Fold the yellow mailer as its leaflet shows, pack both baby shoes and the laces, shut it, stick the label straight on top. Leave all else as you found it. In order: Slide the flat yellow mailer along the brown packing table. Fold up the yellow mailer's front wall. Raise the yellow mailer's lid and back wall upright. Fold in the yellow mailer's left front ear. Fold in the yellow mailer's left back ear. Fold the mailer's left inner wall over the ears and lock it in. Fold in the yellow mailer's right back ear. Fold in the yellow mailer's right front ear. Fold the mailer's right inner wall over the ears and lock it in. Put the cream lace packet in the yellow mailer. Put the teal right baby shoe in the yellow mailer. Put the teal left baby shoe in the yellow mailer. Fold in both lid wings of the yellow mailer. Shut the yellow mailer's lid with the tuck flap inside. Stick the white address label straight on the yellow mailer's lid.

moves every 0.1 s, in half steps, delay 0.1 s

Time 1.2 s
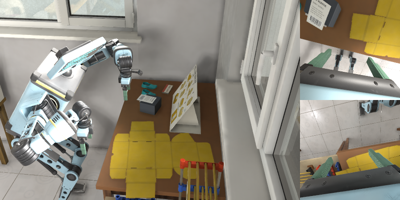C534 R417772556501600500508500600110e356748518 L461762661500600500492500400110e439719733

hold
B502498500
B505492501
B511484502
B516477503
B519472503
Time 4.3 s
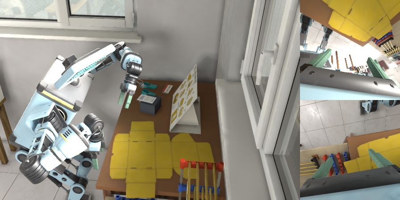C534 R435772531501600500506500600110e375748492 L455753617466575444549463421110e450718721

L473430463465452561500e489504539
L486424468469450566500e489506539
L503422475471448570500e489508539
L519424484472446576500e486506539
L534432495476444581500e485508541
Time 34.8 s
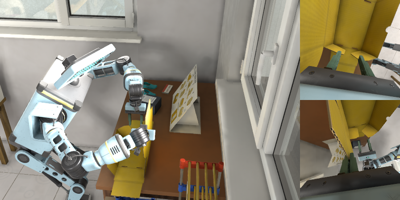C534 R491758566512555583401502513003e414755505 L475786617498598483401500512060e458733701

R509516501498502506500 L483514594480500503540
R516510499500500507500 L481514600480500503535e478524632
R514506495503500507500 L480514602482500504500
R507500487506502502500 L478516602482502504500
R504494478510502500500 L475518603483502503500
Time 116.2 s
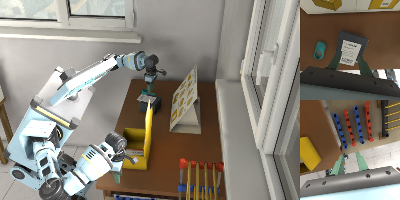C534 R460778506500600500483500401036e404750461 L500780704499600500462499408050e431744733

L516520603501506498500
L497536599501508498500
L482550593500508500500
L472556586500506500500
L469558584501506498500
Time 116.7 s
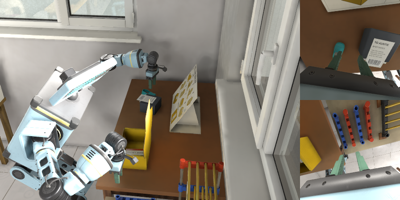C534 R460778506500600500483500401036e404750461 L498792733500600500456500410050e423748738

L472554576
L475546566500504500500
L485526538
hold
L501500498
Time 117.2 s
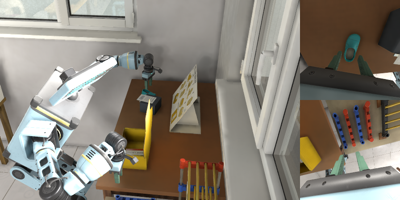C534 R460778506500600500483500401036e404750461 L493800745500600500453500412050e417751741

L501500498
hold
hold
L499514494500508500522
L499528492500514500500
L499540494
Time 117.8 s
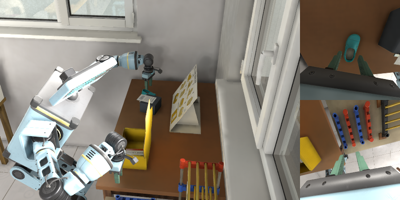C534 R460778506500600500483500401036e404750461 L493802744500600500450500413058e417751741

L498544499
L498546499
L500542500
L500526500
hold
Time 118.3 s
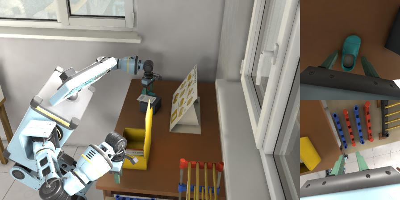C534 R460778506500600500483500401036e404750461 L493814743500600500448500415072e417753741

L500500500
hold
L500500500500500500462
hold
hold
hold
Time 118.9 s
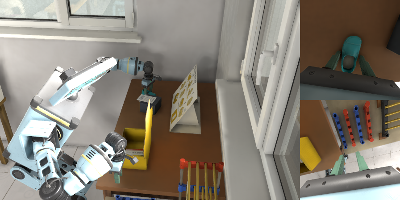C534 R460778506500600500483500401036e404750461 L493814743500600500448500415045e417753741

hold
hold
hold
hold
L500464500
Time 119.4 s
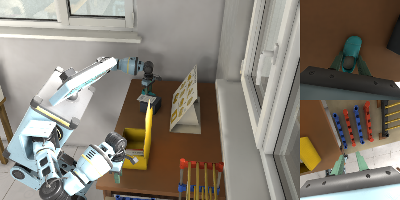C534 R460778506500600500483500401036e404750461 L493814743500600500448500415041e417753741

L501428496
L495416479500498500500e498478503
L492418460500496500500
L487424439500494500500
L482430423499492502500
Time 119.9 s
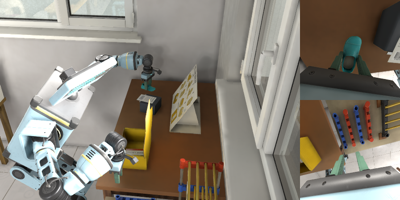C534 R460778506500600500483500401036e404750461 L492795737501600500450500413041e415749741

L481432417499492502500
L482434415500492500500
L481446410500490500500
Re500498500 L479458403499490502500e520482490
Re502506501 L477480399499490502500
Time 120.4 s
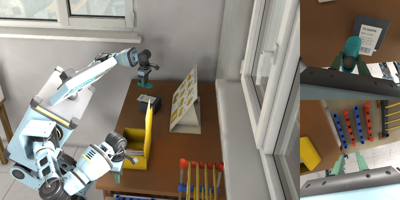C534 R460778506500600500483500401036e404750461 L486778713501600500457501410041e419746740

L475500395500490500500
L473514394500492500500
L473516394499492502500
L476516394499490502500
L478516395500490500500e544490473
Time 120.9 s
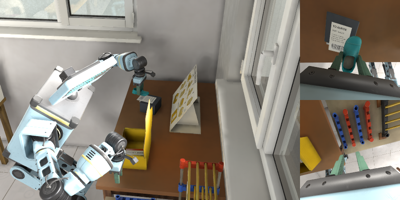C534 R460778506500600500483500401036e404750461 L479779685500600501466500406041e427744735

L478516395498492499500e549484466
L479512393498492499500
L487506392500490500500
L493504391500490500500
L500500391500492500500e570478425
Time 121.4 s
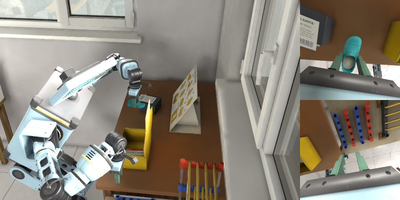C534 R460778506500600500483500401036e404751462 L473782655500600501474501403041e444740722

L504496389498492499500
L507492391498490499500
L506494390498490499500
L507494391498492499500e548484404
L507494391500492500500e541484399
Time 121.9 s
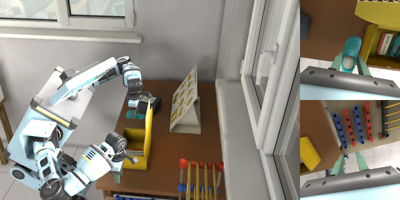C534 R460778506500600500483500401036e404751462 L474781625500600500482500402041e460735697

L505498395500492500500e532486405
L505504405498492499500e524492413
L504518436498494499500e515504442
L502528470e508512471
L500520490
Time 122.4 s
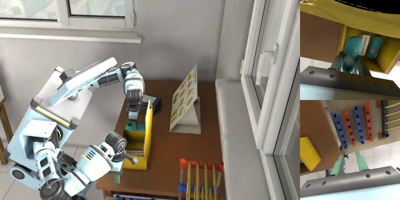C534 R460778506500600500483500401036e404751461 L475783602500600500489500401041e466734677

L501506498
hold
hold
L500526500500498500500
L500554500500496500500
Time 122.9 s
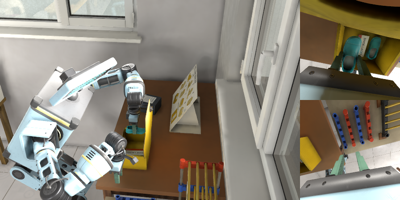C534 R460778506500600500483500401036e404751462 L475787601500600500489500401041e466736677

L500574500
L500580500
L500574500e504532498
L500564500
L500550500
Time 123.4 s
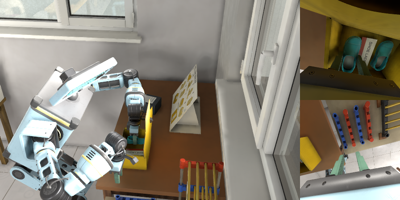C534 R460778506500600500483500401036e404751462 L475807601500600500491500400041e468746677

L499540502
L500522500
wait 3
L501500498500500500500
hold
hold
